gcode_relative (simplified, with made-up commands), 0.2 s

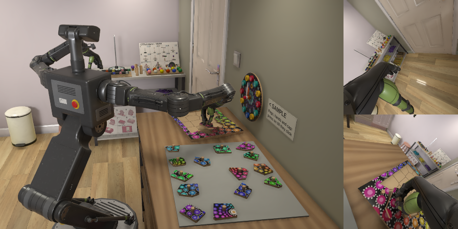R 345 -554 79, 0 0 -100, 40 92 0, 6, tips 15 35 124, 24 55 125, 6 56 126, -10 42 60, -22 40 54. L 412 269 235, 0 0 -100, -100 0 0, 96, tips 15 12 123, 21 -106 124, 4 -106 125, -13 -107 122, -28 -104 102. Base. Camera -999 -1101 748, 80 45 -40, 49 -87 0

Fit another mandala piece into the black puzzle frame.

T1 G91 G1 X9.4 Y10.0 Z-4.3 A0.1 B0.0 C8.7 S0.0
T2 G91 G1 X0.5 Y0.1 Z-0.2
